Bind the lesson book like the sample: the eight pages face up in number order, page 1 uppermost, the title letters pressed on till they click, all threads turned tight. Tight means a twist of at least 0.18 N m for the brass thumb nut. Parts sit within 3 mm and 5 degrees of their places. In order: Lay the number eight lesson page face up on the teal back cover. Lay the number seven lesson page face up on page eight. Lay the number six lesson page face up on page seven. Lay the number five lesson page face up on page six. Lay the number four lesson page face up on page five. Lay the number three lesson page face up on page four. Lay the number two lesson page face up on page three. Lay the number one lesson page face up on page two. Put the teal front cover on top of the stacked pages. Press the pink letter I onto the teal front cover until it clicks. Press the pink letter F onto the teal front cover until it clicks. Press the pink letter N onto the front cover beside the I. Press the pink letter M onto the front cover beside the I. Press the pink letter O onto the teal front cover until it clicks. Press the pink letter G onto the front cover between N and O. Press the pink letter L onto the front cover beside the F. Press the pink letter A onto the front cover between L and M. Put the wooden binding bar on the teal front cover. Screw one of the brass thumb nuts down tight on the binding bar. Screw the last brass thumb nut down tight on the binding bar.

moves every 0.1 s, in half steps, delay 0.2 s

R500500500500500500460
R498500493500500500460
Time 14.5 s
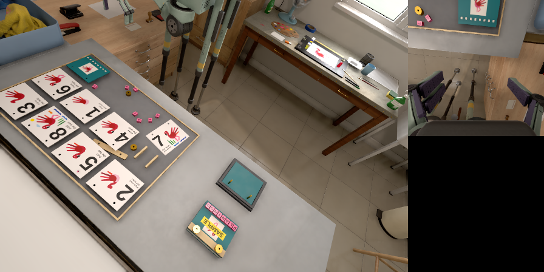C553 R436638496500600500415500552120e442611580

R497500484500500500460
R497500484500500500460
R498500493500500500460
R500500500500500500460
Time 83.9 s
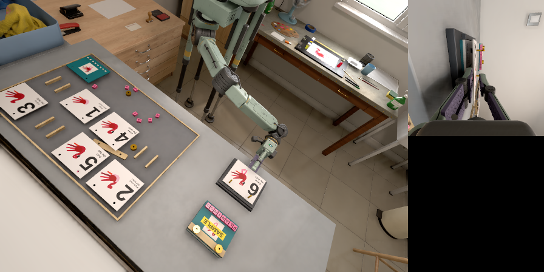C553 R607681343441515421492401488013e566643428

R469434508515502488500
R434436500517500489500
R406440495515500488500
R401452497514500490500e394446499
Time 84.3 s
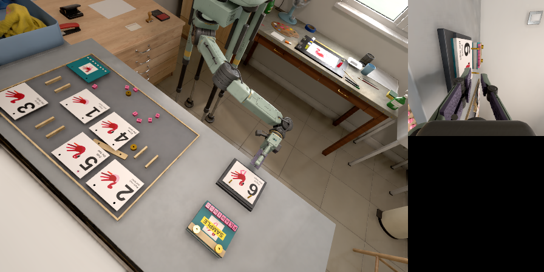C553 R604671346441524423486403481020e556633427

R391464502512502491500e390452506
R385478506511502493500e388466511
R386494511509500493500e390476516
R385500512508500494500e389478525
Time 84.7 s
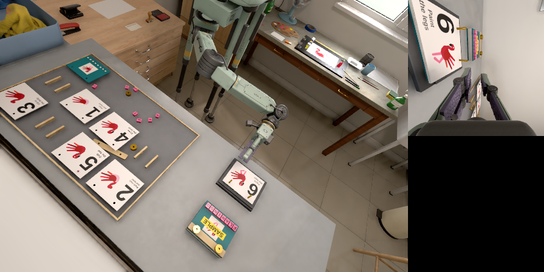C553 R583662346444534425479406473020e533623428

R388506518508500496500e396484529
R388508518508502496500e399488534
R388510518508502494500e401490541
R388508516506500494500e405490547
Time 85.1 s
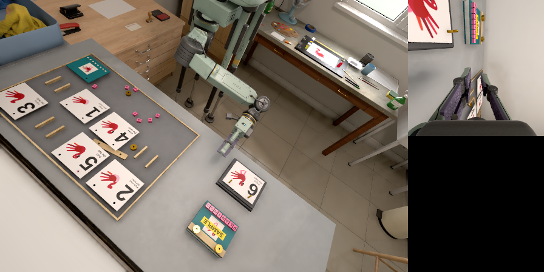C553 R559662349445541427476409467020e510620435

R388510518506500496500e409490553
R386508517508500496500
R391508519508500494500
R388510518506500494500
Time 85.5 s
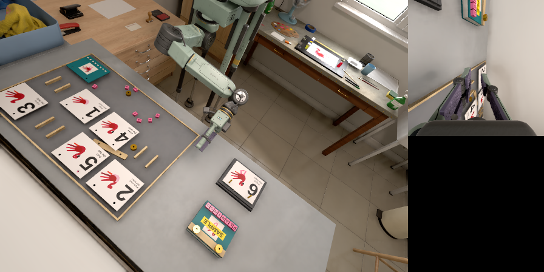C553 R536664353447546429473411463020e491618446

R390510516506500496500e430498566
R388508518508502496500e435496570
R390508518508500496500e441498570
R388510518506500494500e445502572
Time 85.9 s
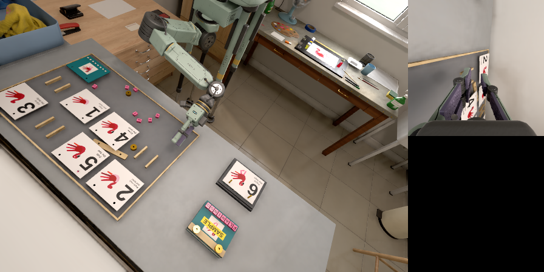C553 R513665357449552431470414458020e476618460

R386508517506500494500e449504573
R388508518506500496500e456506571
R388508518508500496500e461508567
R391510519508500496500e467508563
